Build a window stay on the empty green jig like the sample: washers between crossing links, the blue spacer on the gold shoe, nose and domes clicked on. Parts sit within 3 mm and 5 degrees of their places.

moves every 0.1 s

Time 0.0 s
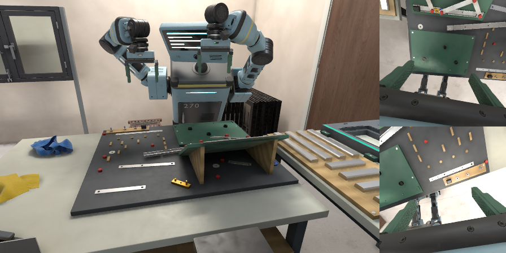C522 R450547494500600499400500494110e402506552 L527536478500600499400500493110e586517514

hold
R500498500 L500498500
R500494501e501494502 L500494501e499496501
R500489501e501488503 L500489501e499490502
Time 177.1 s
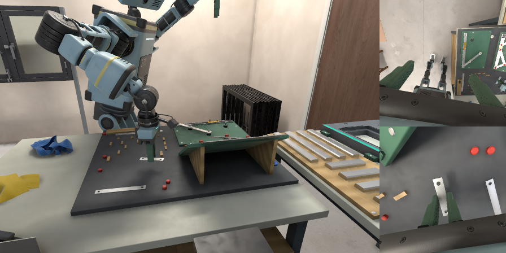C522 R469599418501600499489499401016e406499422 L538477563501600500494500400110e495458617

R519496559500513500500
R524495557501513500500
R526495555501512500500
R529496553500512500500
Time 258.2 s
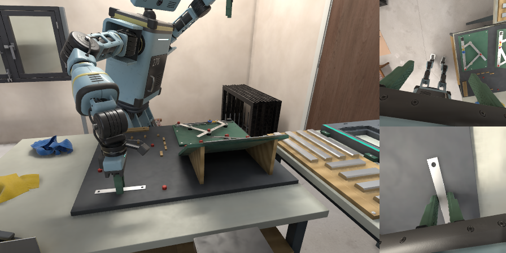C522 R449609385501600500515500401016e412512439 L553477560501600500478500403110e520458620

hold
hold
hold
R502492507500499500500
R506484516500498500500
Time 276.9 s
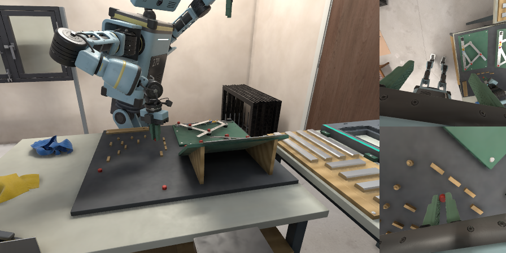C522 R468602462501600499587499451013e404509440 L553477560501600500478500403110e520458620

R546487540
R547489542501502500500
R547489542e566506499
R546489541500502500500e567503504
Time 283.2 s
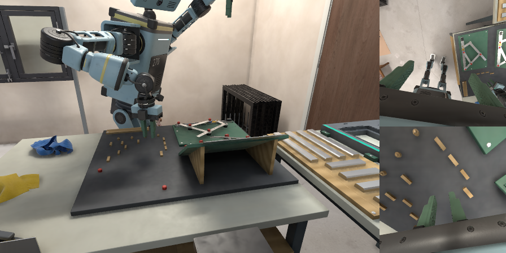C522 R459595448502600500595498469026e388507447 L553477560501600500478500403110e520458620

R463500460e470496518
R464500459e476498516
R463500459500500501500e480497514
R463500460e485497511
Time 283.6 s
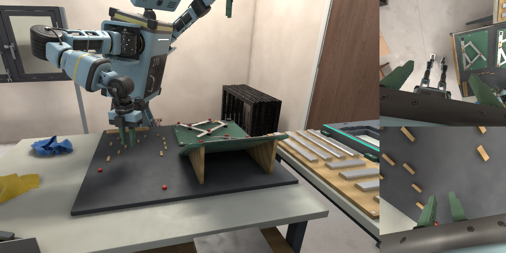C522 R442595431501600500595499468026e377506454 L553477560501600500478500403110e520458620

R464501460e488499509
R464503459e491501507
R466507462
R476511473
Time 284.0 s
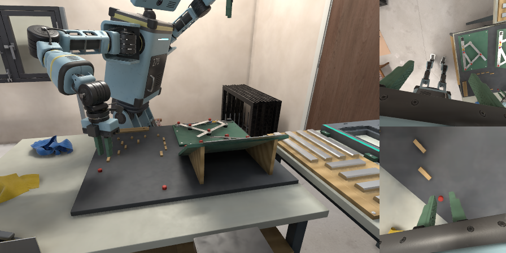C522 R427596414501600500595499468026e373506457 L553477560501600500478500403110e520458620

R487514485
R495510494
hold
hold
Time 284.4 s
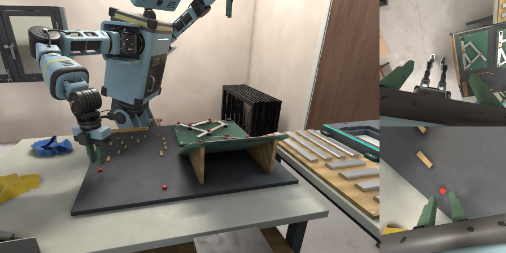C522 R423600410501600500595499468026e374507456 L553477560501600500478500403110e520458620

hold
R501508500499501500500
R502515501
R501516501
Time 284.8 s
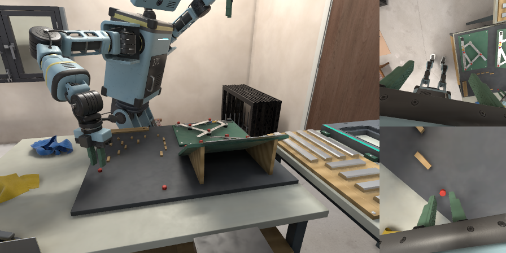C522 R423603410501600499595499467026e375507455 L553477560501600500478500403110e520458620

R500514500
R500510500
R500506500
R500503500e500504500
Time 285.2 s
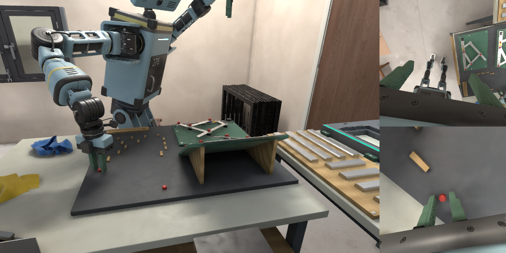C522 R424608410501600499595499467026e377508454 L553477560501600500478500403110e520458620

hold
hold
R500500500500500500474
hold
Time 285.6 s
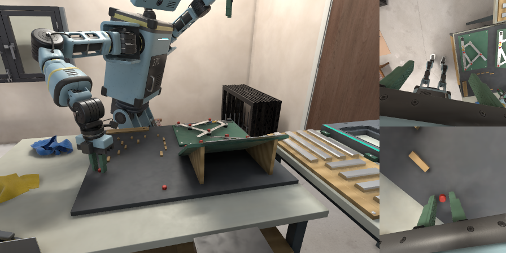C522 R424608410501600499595499468025e377509454 L553477560501600500478500403110e520458620

hold
hold
hold
hold
R503488503500501500500
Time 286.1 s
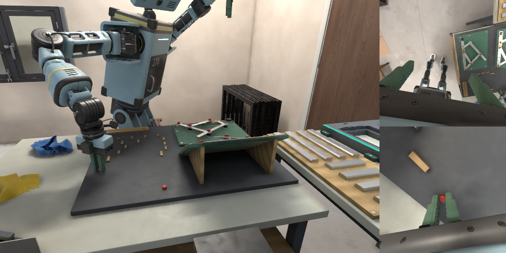C522 R424608410501600499595499467013e377509454 L553477560501600500478500403110e520458620

R508479509500502500500
R521482524500504500500
R535489537500505500500e503498498
R543495543501505500500e510502493
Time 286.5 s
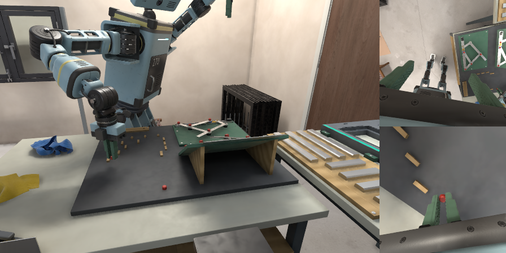C522 R432601420501600499593499463013e376506455 L553477560501600500478500403110e520458620

R545498543501506500500e517504488
R545499541500506500500e524503484
R547498540500506500500e529506482
R548498539501506500500
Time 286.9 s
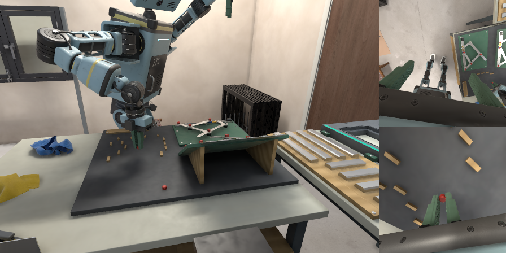C522 R455600439501600499589499454013e385508448 L553477560501600500478500403110e520458620

R549497538501506500500
R549497537500506500500
R549496537500506500500
R549496536500506500500
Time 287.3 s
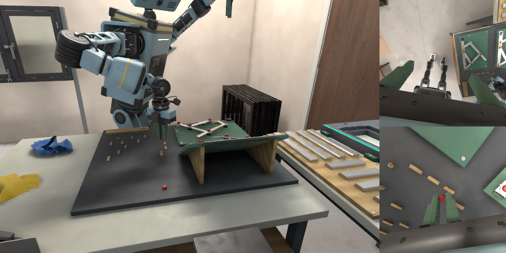C522 R477598455500600499584499446013e406510440 L553477560501600500478500403110e520458620

R550496536500506499500
R551496536500506499500
R551496535501507500500e564500500
R550496535501506500500
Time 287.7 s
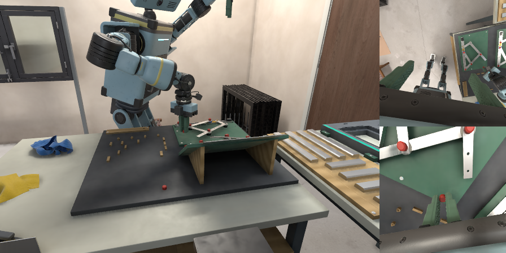C522 R499597471501600500579499438013e432512437 L553477560501600500478500403110e520458619

R551495535500506500500
R550495536500506500500
R550496536500506500500
R551496535500506499500
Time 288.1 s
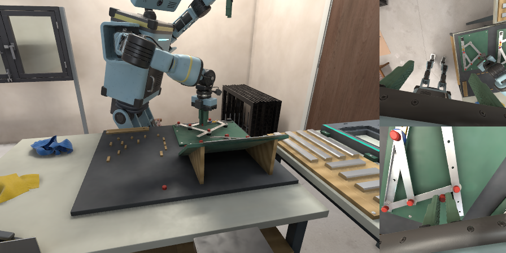C522 R518595484500600500574500433013e459512443 L553477560501600500478500403110e520458619

R551495535500506499500e552500528
R550495535500506500500e550499532
R549495534500505500500e545501534
R539497528500504499500e534503529
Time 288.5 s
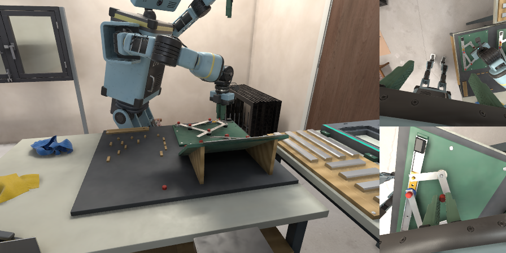C522 R542592501500600500567500426013e481513457 L553477560501600500478500403110e520458620

R527498519500503499500
R513499508
R504500502
hold
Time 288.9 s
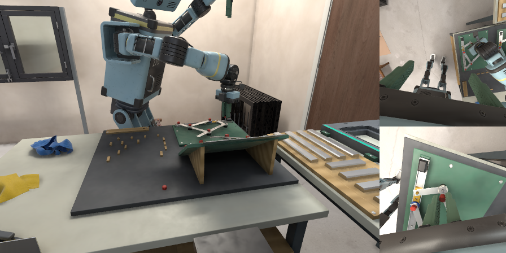C522 R548592504501600500566499425013e487514463 L553477560501600500478500403110e520458620

hold
R500508499
R500515499
R499514500
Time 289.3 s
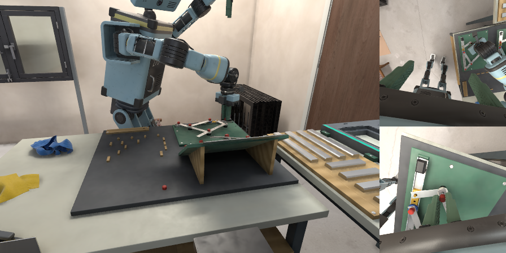C522 R548596504501600500566499425013e487516463 L553477560501600500478500403110e520458620

R500509500500501500500
R500506500500508500500
R500506500500515500500
R500505500500518500500
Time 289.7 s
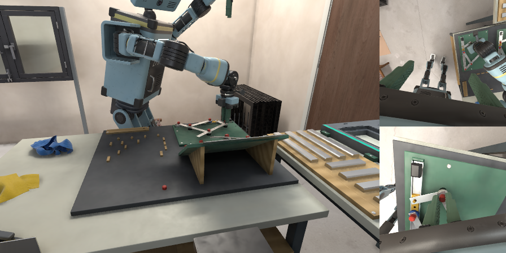C522 R547599504501600500557499418013e487518464 L553477560501600500478500403110e520458620

R500505500500517500500
R500503500500511500500
R499502500
hold
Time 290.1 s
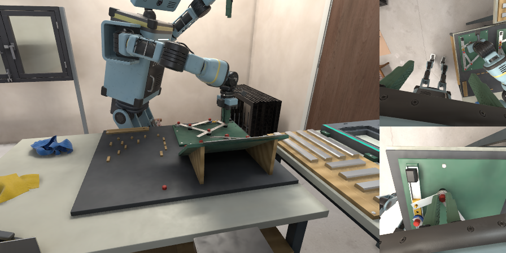C522 R548599504501600500542499409013e487519464 L553477560501600500478500403110e520458620

R499502500500500500500
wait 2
R499504500
R499506500e501499501
R498507500
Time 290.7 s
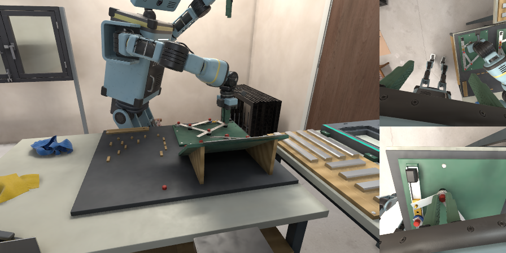C522 R548599504501600500542499409013e487518464 L553477560501600500478500403110e520458620

R498509500
R498511500
R498512500
hold
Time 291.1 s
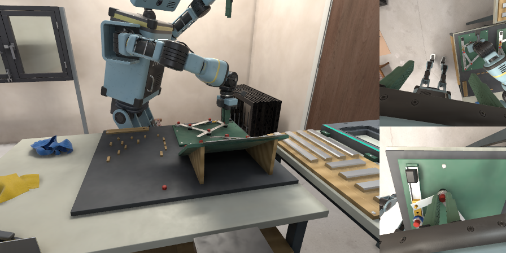C522 R548600504502600500541499409013e487518464 L553477560501600500478500403110e520458620

hold
R498506500
R498501500500499501510
R499500500500499501508
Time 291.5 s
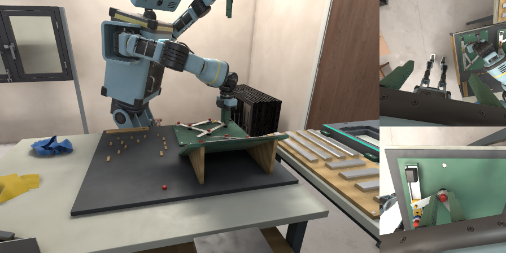C522 R547600504501600499542499409023e487518464 L554478560501600500478500403110e520459620

hold
R500498500
R498498499
R493493494
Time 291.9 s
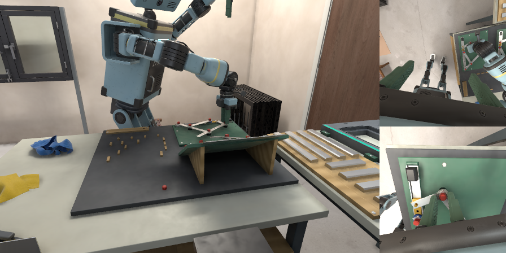C522 R547599504501600499542499409021e487518463 L553477560501600500478500403110e520458620

R485486487500501500500
R470487475
R457493464500501499505
R451498459e449492464
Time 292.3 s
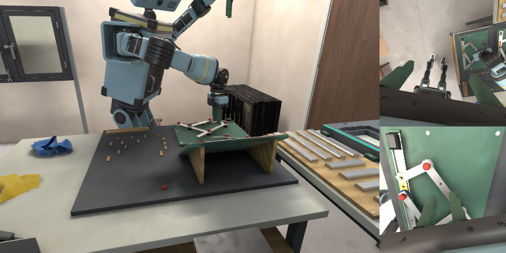C522 R532595492502600499541498409026e475514452 L553477560501600500478500403110e520458620

R451498459501501500500e447492469
R451499459e444494473
R450501459500501501500e441497477
R452500459e441497483
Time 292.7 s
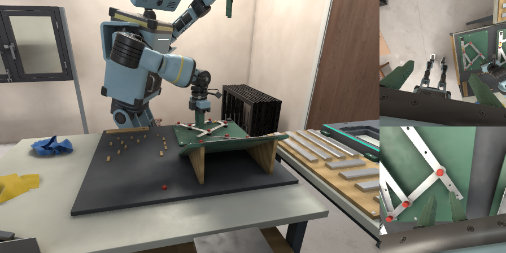C522 R511594474502600500540499408026e450512440 L553477560501600500478500403110e520458620

R452500457
R454500455
R456501453500501501500
R461500450
